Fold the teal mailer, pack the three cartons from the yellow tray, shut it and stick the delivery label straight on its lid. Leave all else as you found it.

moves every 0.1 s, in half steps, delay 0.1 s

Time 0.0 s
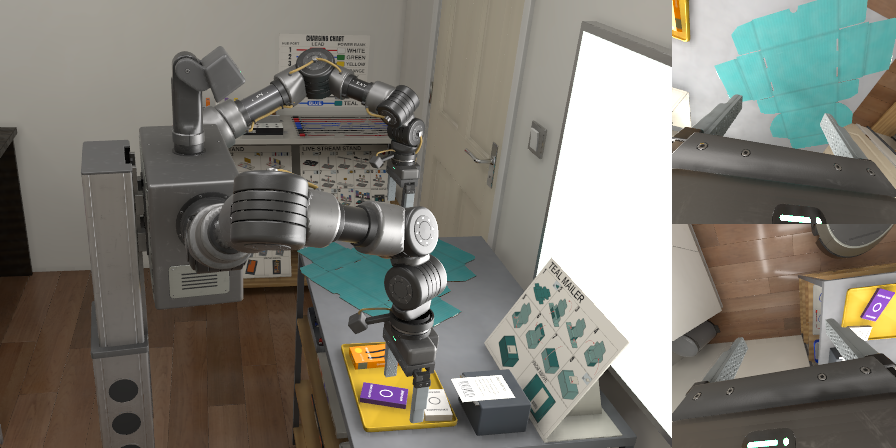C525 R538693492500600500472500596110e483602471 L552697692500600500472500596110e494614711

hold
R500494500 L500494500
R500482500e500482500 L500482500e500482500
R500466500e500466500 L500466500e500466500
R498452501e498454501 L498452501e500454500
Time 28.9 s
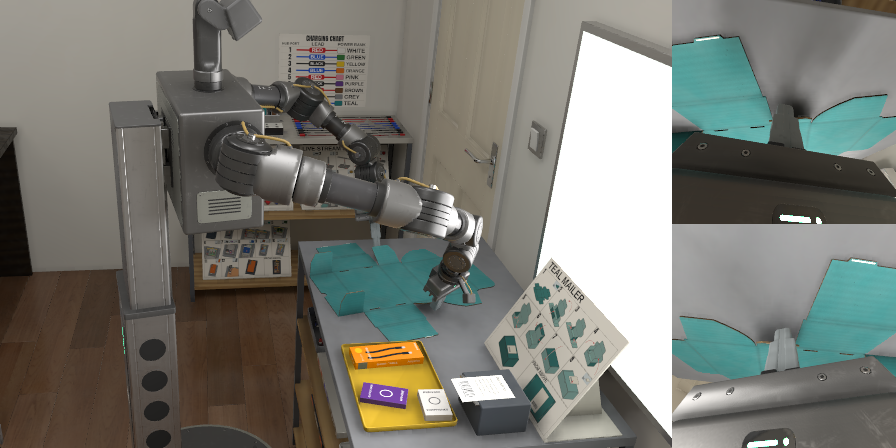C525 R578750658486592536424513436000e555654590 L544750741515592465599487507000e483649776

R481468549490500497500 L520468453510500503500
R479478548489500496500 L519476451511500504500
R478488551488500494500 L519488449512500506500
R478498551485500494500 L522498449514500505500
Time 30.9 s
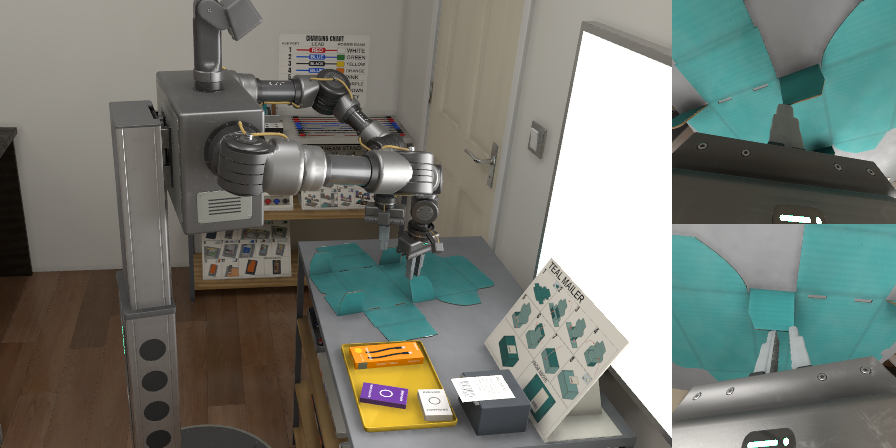C525 R565742683496599511423504437016e549644624 L547740718503600492598496481000e503635754

R451498504489520498500 L424512582508570501500e458498571
R448504504489520498521 L429522600504562502500e437520589
R444514502492520499500e489516518 L428526608501558502500e423532594
R443522500494518499514e490518510 L433526604500556500500e420522584
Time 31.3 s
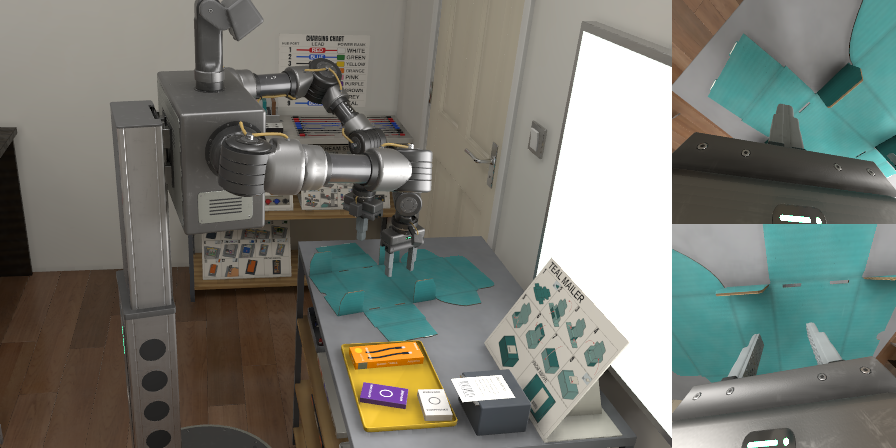C525 R554740683500600502414501450069e548645627 L529740733500600500572500431000e494633767

R450522497498516501500 L444520589500548500500e430514567
R456526495500512500504 L454522569501540502500e441522551
R473514497500508500500 L472510546500528500500
R483512498500504500500 L482508526500516500500
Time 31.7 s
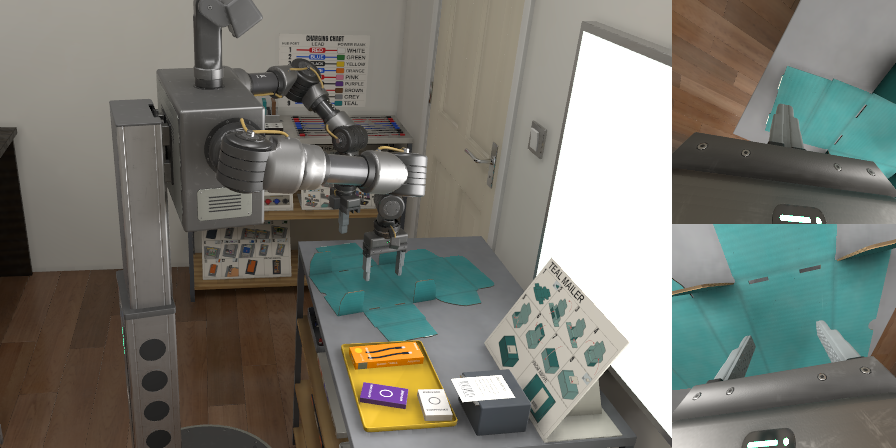C525 R544744683500600500408500460087e546648629 L517744752500600500545500410000e480637782

R493502500 L495500514
L498502504500502500500
hold
hold
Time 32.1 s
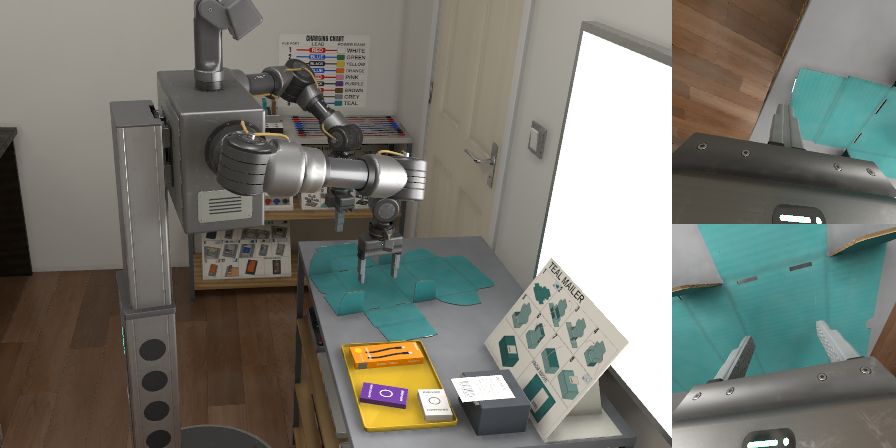C525 R541745683500600500408501462087e546650629 L515745756500600500538500407000e476638785

hold
R498532501500502500500 L498522501
R496560501 L497546502
R496560501 L497552502
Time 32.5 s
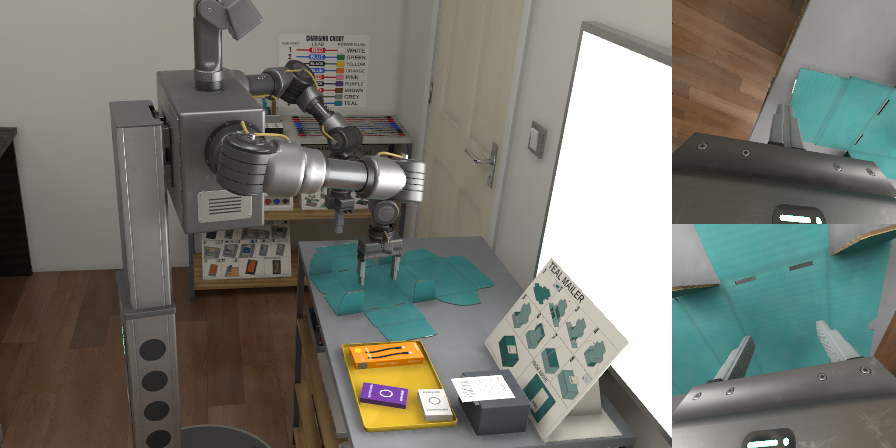C525 R541749683500600500407500463087e545651629 L515748756500600500538500407000e476638784

R501538502500500500500 L500540503
R500524500 L498530501
R497520500 L499522498
R499524498 L503512490
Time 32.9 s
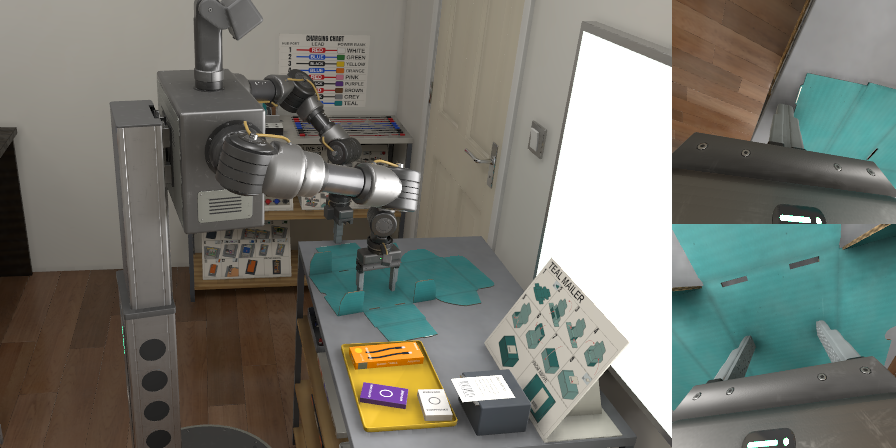C525 R541756684500600500407500463087e543657630 L514756756500600500538500407000e477645783

R499526498 L508504487
R499528498 L509504486
L508502491
L508498491
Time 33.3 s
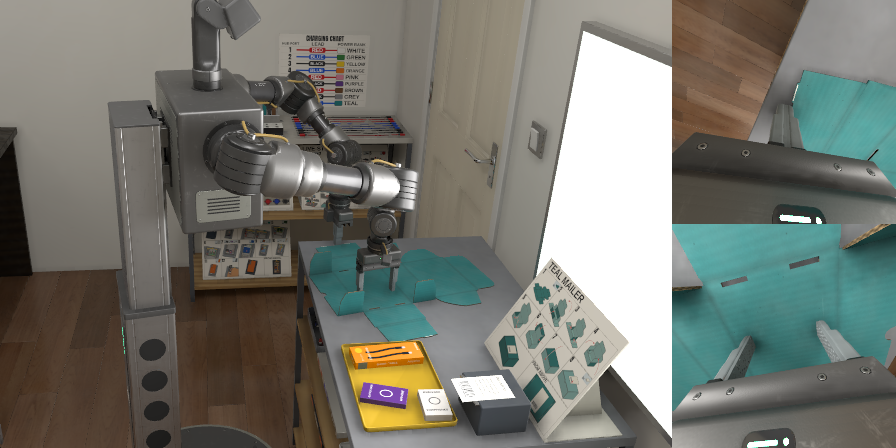C525 R541756684500600500407500463087e542657631 L514757755500600501538501407000e478646782

L508490491497502500500
L508484491486502495500
L508482491476500491500
L508484491466500488500
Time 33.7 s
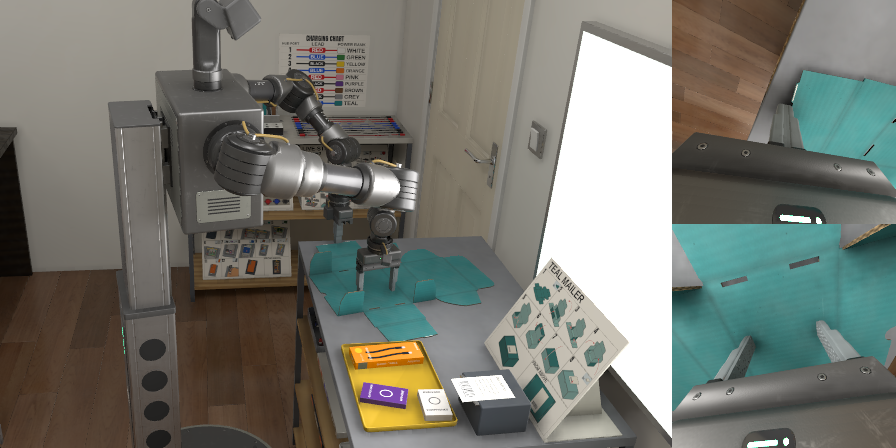C525 R541756684500600500407500463087e542658631 L515755755501600499537499407000e477645783

L508484491462500486500
L509486488458500484500
L509486488454500482500
L510486487454500482500
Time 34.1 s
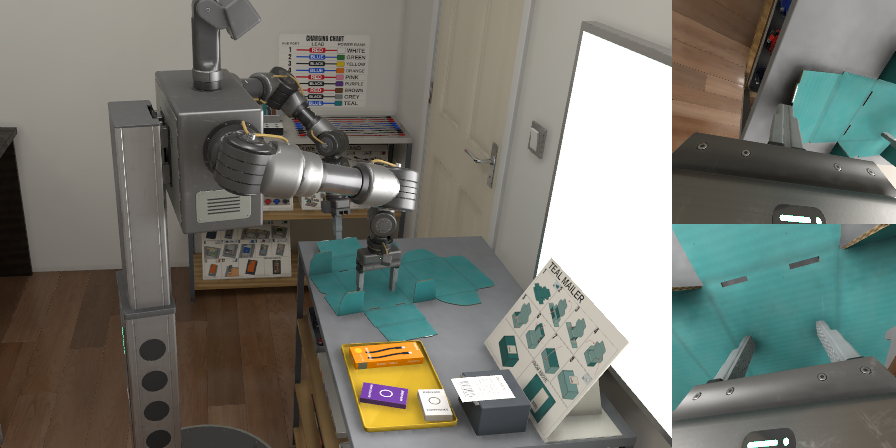C525 R541756684500600500407500463087e542658631 L515752754510596475536473411000e465646791

L511486484456500481500
L513484480459500481500
L515478476461502484500
L517462470469502488500
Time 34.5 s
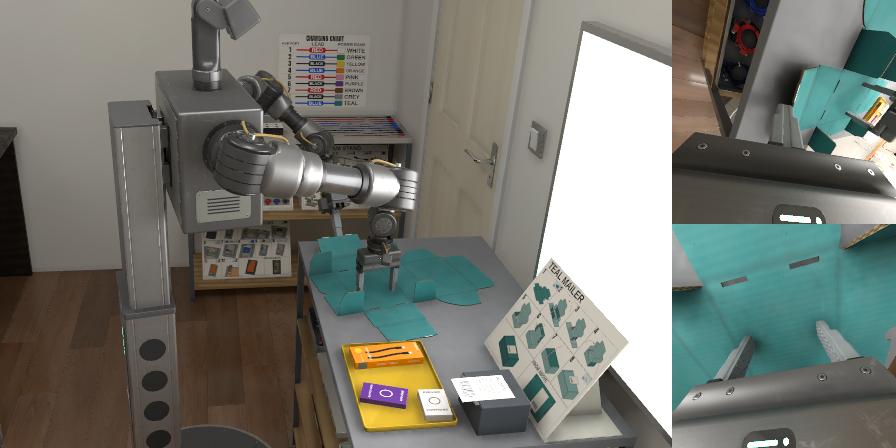C525 R541756684500600500407500463087e542658631 L516749752523581445530441425000e453650796

L520448463476500491500e486490508
L522438456
L524434452
L527436445503500500500
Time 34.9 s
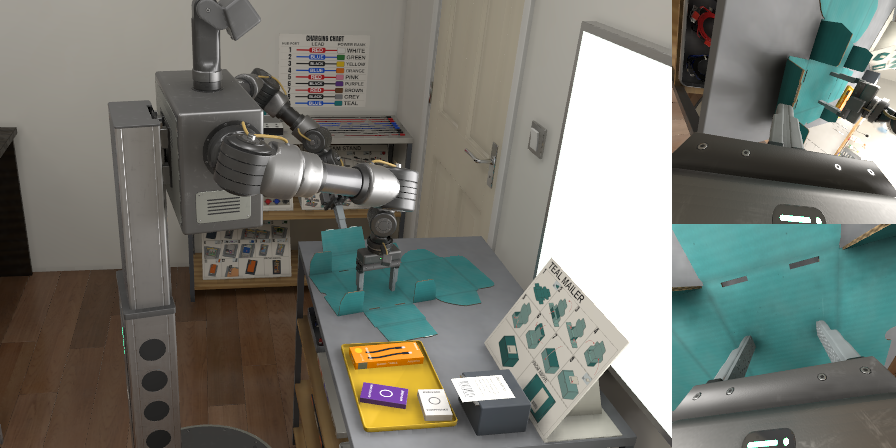C525 R541756684500600500407500463087e542658631 L519738745526571435527430434000e450649797

L529442441510500503500
L533452431516500508500
L537462425520500510500
L538474420523502511500
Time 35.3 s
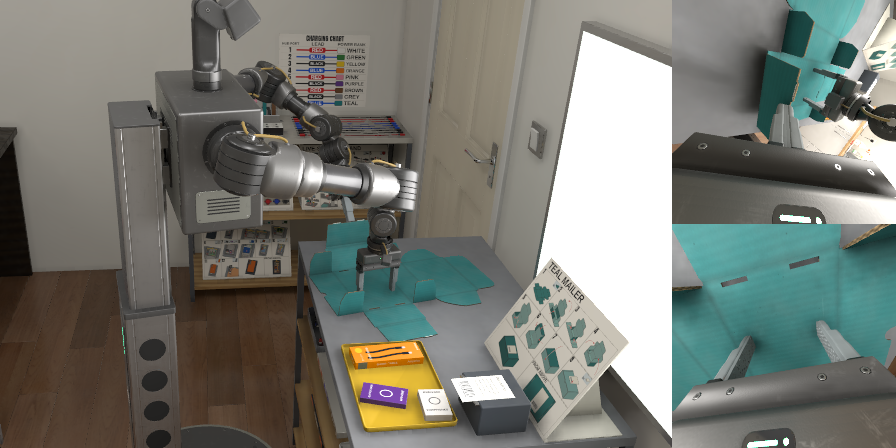C525 R541756684500600500407500463087e542658631 L524726732524577441529436428000e455643796

L539486419523502511500
L538500420523500511500e601476438
L537510423522500509500
L531516435519500509500
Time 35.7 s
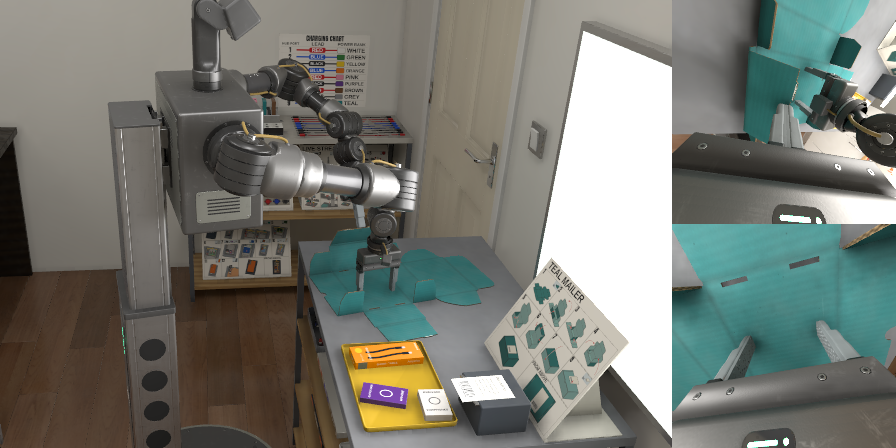C525 R541756684500600500407500463087e542658631 L531724715519587455532451419000e474638787

L526514448515500506500
L516492471512500506500
L508466491511500504500
L504446502511500504500
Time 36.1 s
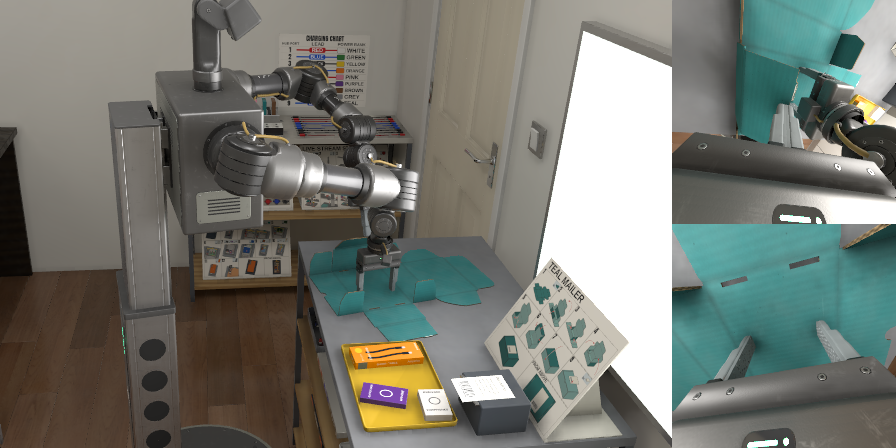C525 R541756684500600500407500463087e542658631 L534723706515592464534461414000e487635775

R499522498 L501444504512500506514
R499494496 L500466503512500506500
R500458490 L497494500513500508538
R497424472e534446462 L494520492516500508500
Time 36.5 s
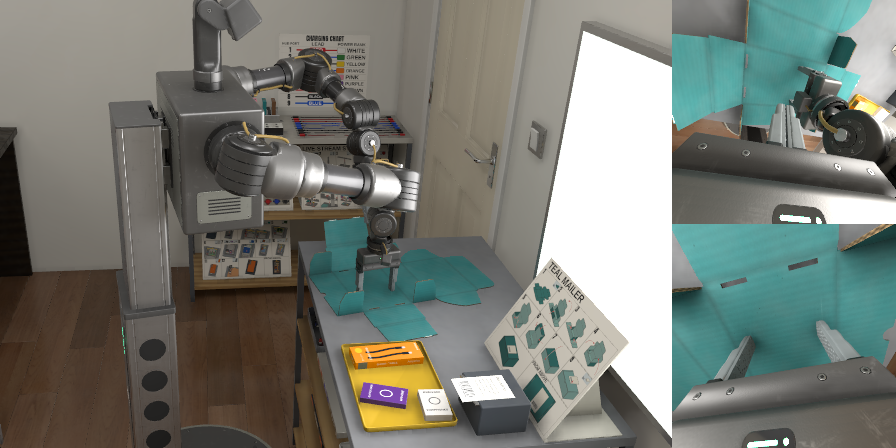C525 R541755683500600500407500463087e543657630 L534715706512595472536470412007e490626771

R487410450 L492538486520500507540e543500441
R474422425e540440433 L493562478524500509533
R463440410e536442428 L503576470524500509540
R451468407e527466435 L509588466522500509528
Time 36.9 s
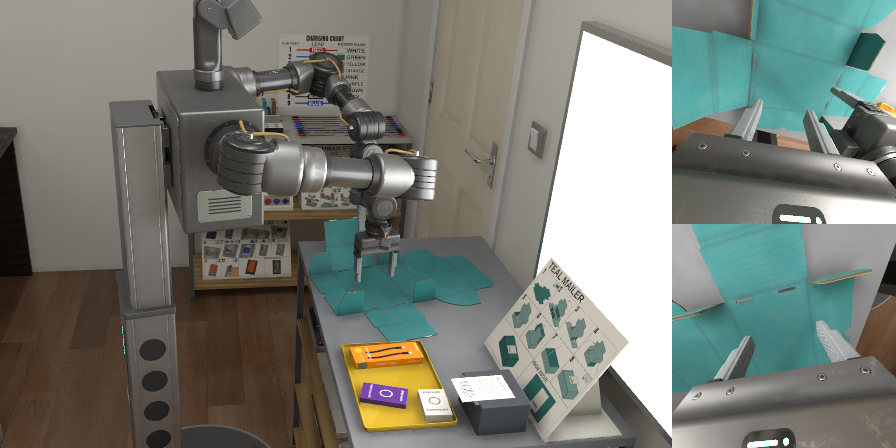C525 R537738672501600501407501463087e550646620 L533724703506599486537485408065e498626761

R445486419e517478452 L514584462518500507534
R446500440e510490470 L515576464514500505500
R459504461 L512564466511500504510
R475504479 L503544473510500503500
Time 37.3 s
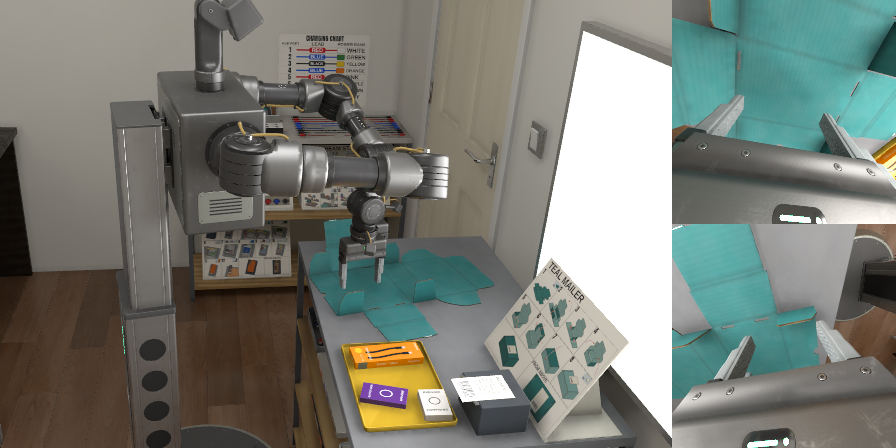C525 R528736658500600501407501463087e554641610 L536739696501600497538497407106e507637742

R484504489 L496528481
L496512491504500499500
hold
L500500500
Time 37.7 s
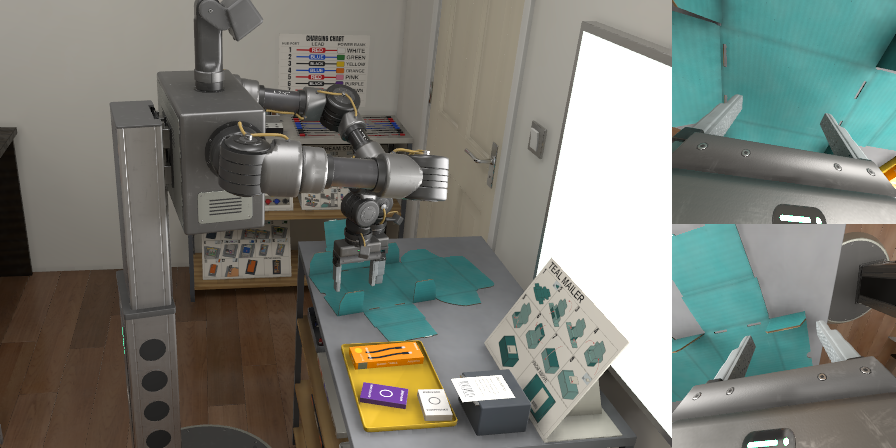C525 R524736655500600500407500463087e554641610 L536745692499600502537502407110e510642734

hold
hold
R500534497 L499534498
R500564497 L499562498
R500570497 L499562498
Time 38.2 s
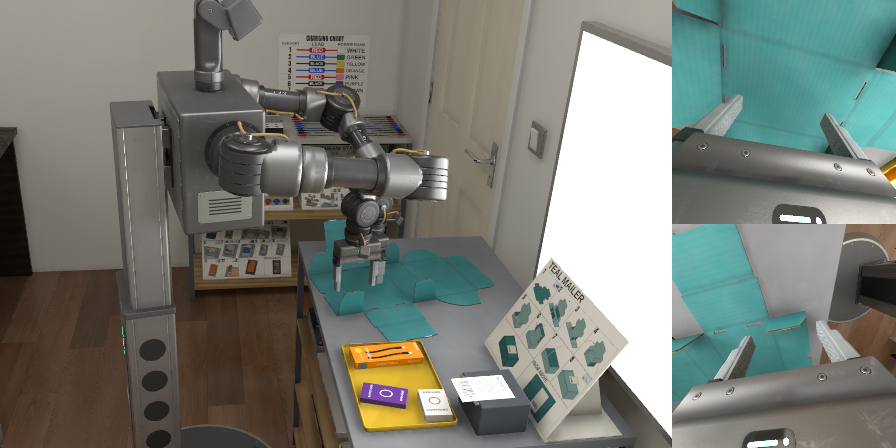C525 R524738655500600500407500463087e554643610 L536747692500600503538503407110e510643733

R503548500 L502536499
R503530500 L500524500
R504514502 L499522498
R508504504 L497528500501500502500
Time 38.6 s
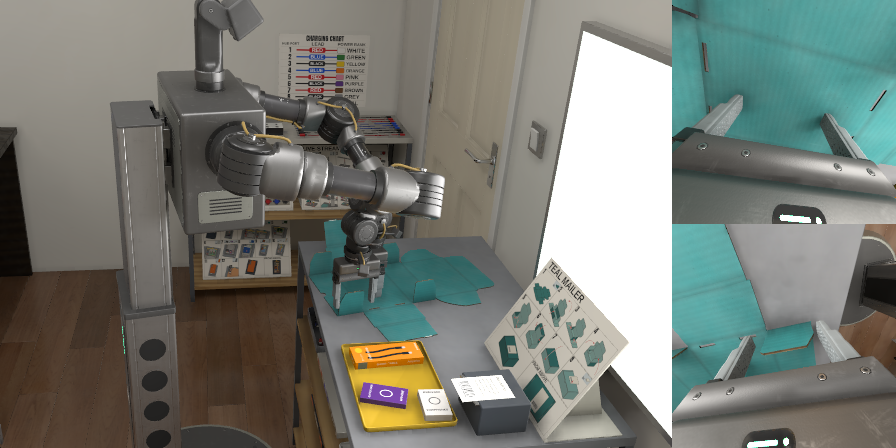C525 R525749655500600500407500463087e552652609 L536756692500600502537502407109e509650731

R514500505 L498534501
R518494504 L498534501
R518488504 L497534500
R520480507
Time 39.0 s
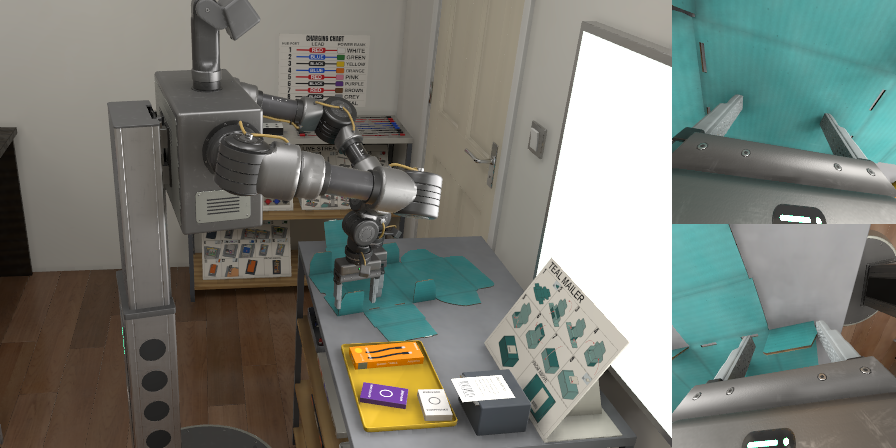C525 R526749656500600500407500463087e553651609 L536756692500600500538500407109e508651732

R524476509
R531472512
R537472513
R542474516
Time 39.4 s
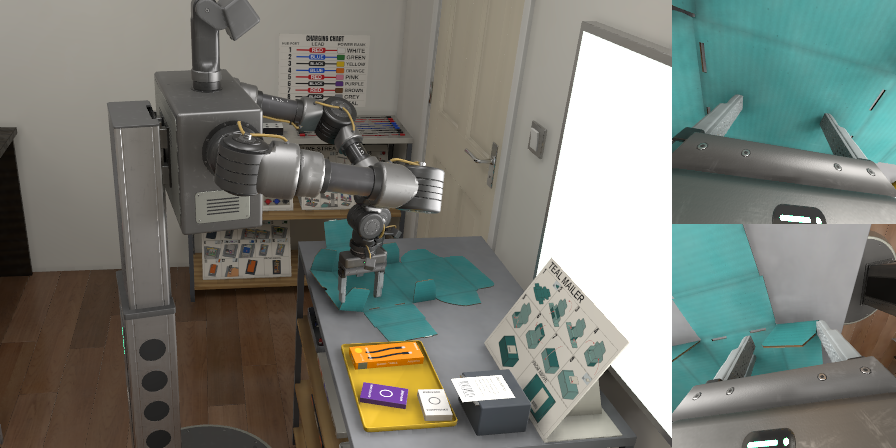C525 R529744657500600500407500462087e553648609 L536756692501600500538500407109e509651732

R546478518e504470502
R550484520e502474506
R553490521
R553498521 L498532501508500497500
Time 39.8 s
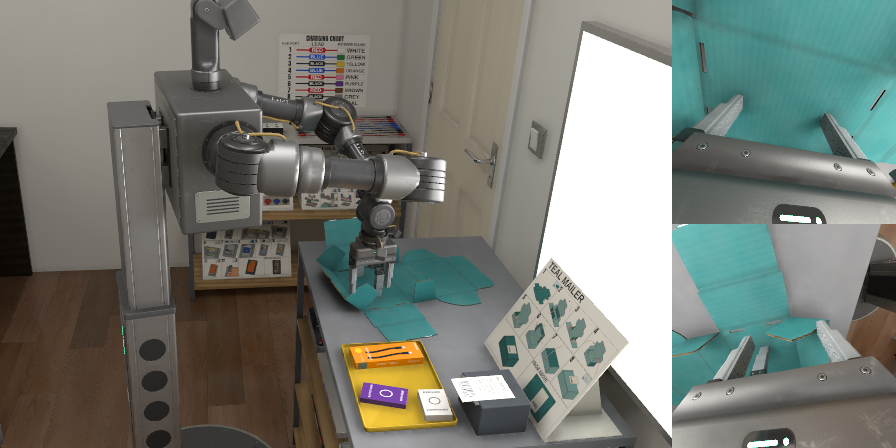C525 R536739660499600500407499462087e554642609 L536756692501600500538500407109e508651732

R551504519 L498532501512500489500
R551510519 L497530500516500478500
R549516519 L497528500519500471500
R545518517 L497526500519500469500
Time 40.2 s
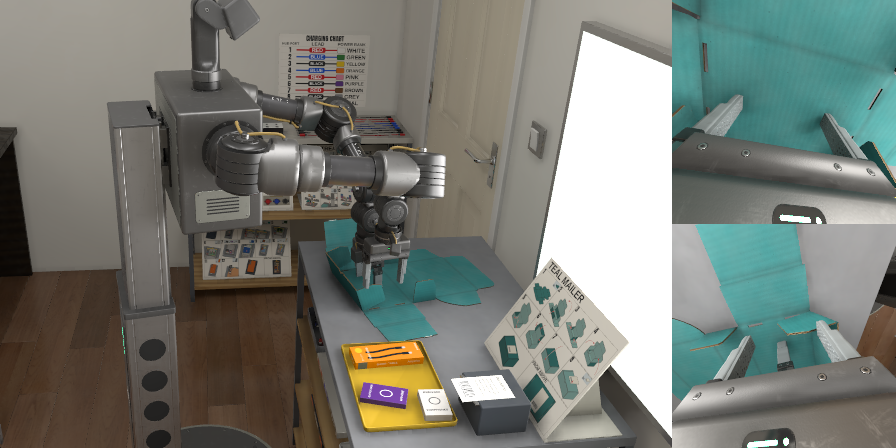C525 R544738663499600500407499462087e554641611 L536756692511599505538500407109e508650733

R540518513 L497524500519500466500
R530514510 L497524500519500466500e497544462
R526506508 L497524500519500469500e495552459
R523476508 L497526500512502483500e495542469
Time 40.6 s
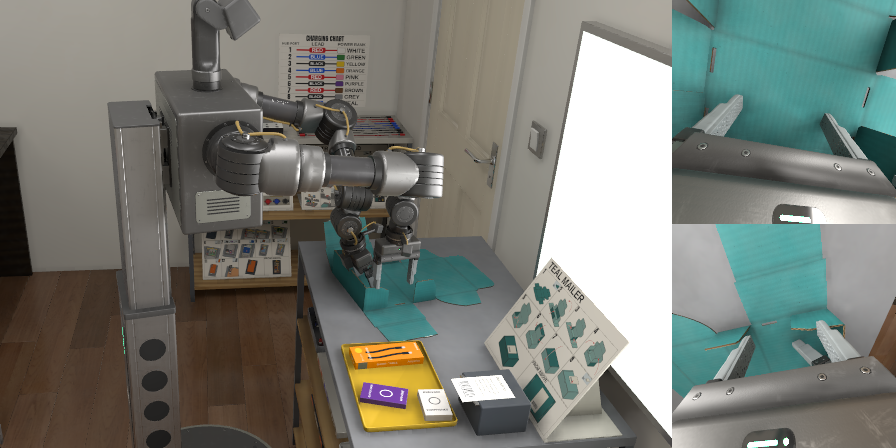C525 R551739666499600500407499462088e553642613 L536755692537592515538500407109e509653730

R531444512
R554452522 L498528501506500501500
R578484532e490482540
R589518536
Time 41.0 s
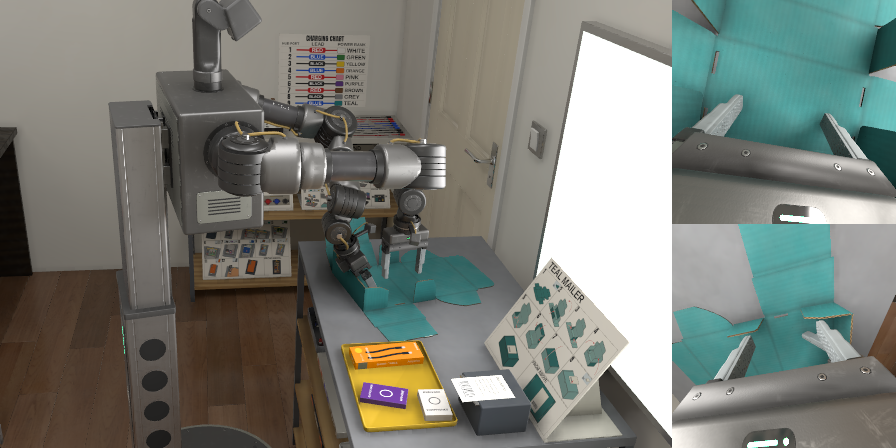C525 R555732668500600500407500463087e554636614 L536755692544588518537500407109e508656728

R584536532
R551566519
R520586507
R500580500
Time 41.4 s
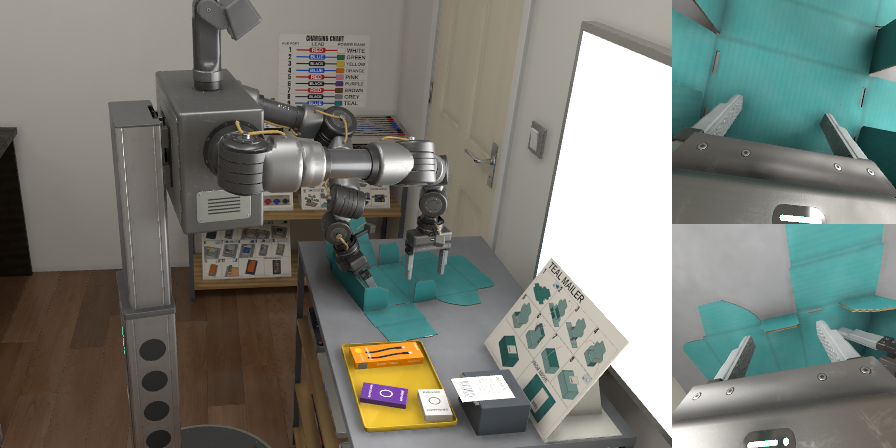C525 R572738674500600500407500463087e549641625 L536755692545588519538500407109e508656728

R496554498
R495526496
R491510494
R491496494
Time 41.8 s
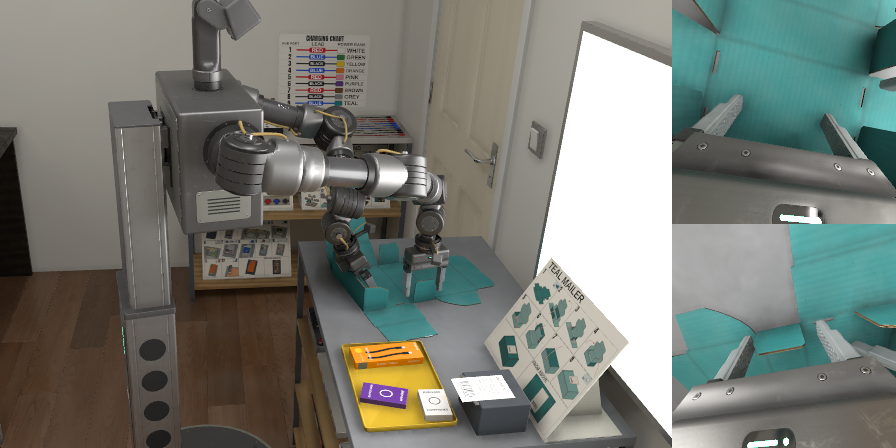C525 R571749674500600500407500463087e547649627 L536755692545588519538500407109e508656728

R488488494
R482482493
R477478489
R473476487
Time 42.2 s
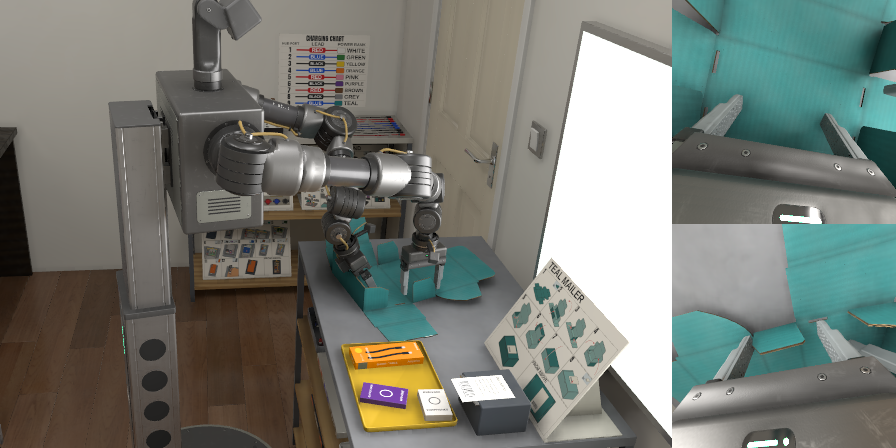C525 R570747673502600501407502463088e549647623 L536755692545588519538500407109e508656728

R468478487
R462482483e511476477
R460484483e510482480
R457490479e509488481
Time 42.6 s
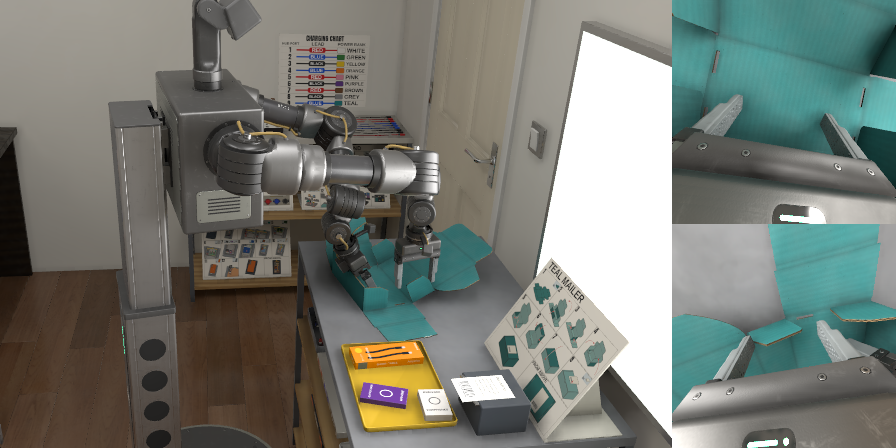C525 R564740671503600501407503463088e552642618 L535755691545588518537500407109e508656728

R456496481
R456502481
R456506481
R459512481
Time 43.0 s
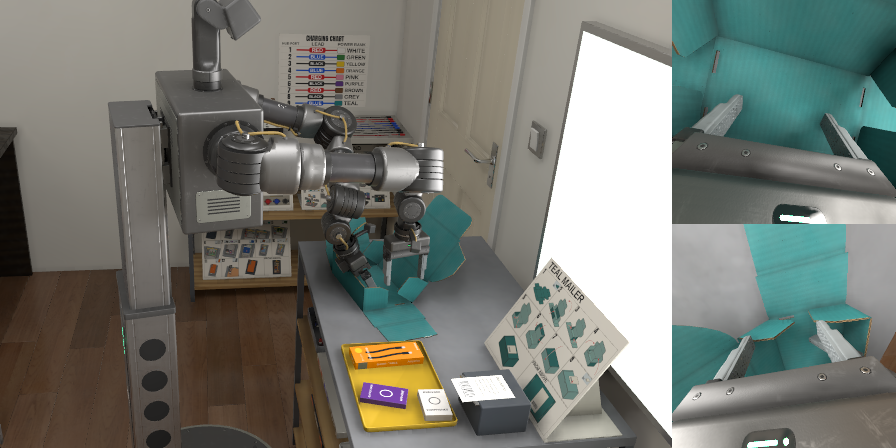C525 R556737668503600501407503463087e553639614 L535755691545588518537500407109e508656728

R462516483498500507493
R469520485
R477520489499500506487
R490520493498500504500
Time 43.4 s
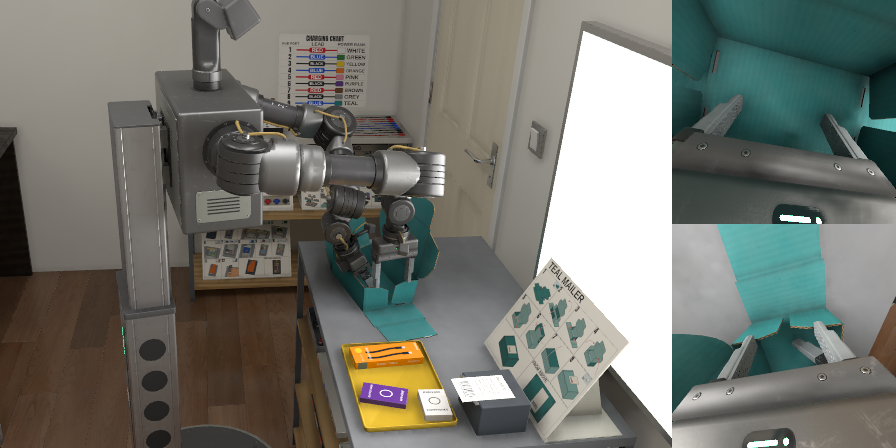C525 R549738665502600501407502463080e554641611 L535755691545588518537500407109e508656728

R498522497498500504488
R499524498
R507524500
hold
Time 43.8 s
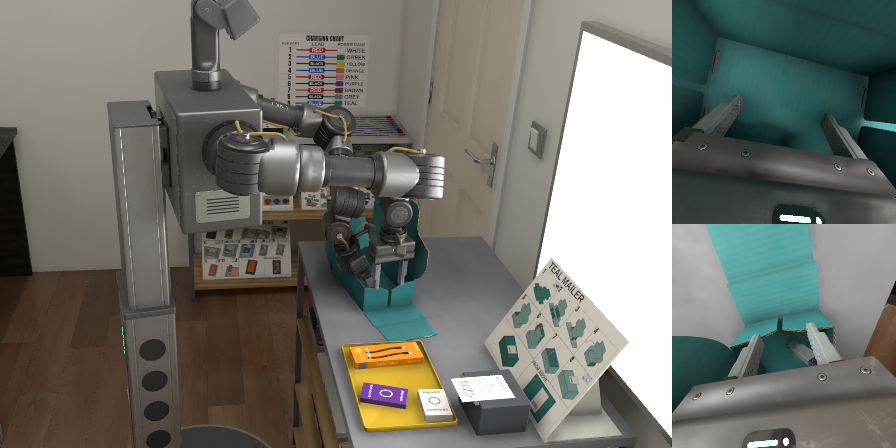C525 R547739664500600500407500463061e554642611 L536755691544588518537500407109e508655728

hold
hold
L498494501506500501477
L497462502506500501460
